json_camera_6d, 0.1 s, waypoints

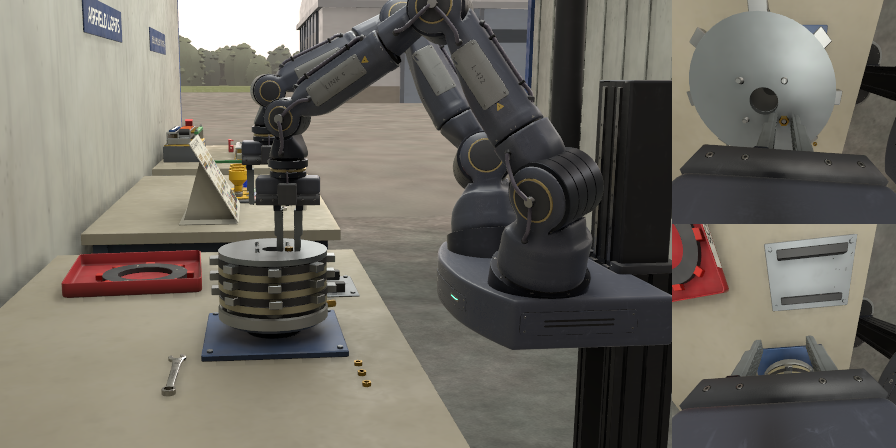R -140 -54 1683, 0 98 17, 99 -2 10, 62. L -84 36 1422, 0 98 19, 100 0 2, 19. Base. Camera 1289, 0 -98 -18
{"right": {"position": [-0.140, -0.054, 1.683], "rotation": [-0.104, -0.174, 0.979, 0.995, -0.017, 0.103], "gripper": 0.062}, "left": {"position": [-0.084, 0.036, 1.422], "rotation": [-0.017, -0.186, 0.982, 1.000, -0.002, 0.017], "gripper": 0.019}, "base": [0.000, 0.000, 0.000]}

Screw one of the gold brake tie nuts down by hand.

{"right": {"position": [-0.140, -0.055, 1.683], "rotation": [-0.112, -0.177, 0.978, 0.994, -0.016, 0.111], "gripper": 0.062}, "left": {"position": [-0.084, 0.036, 1.422], "rotation": [-0.470, -0.160, 0.868, 0.883, -0.083, 0.463], "gripper": 0.019}, "base": [0.000, 0.000, 0.000]}
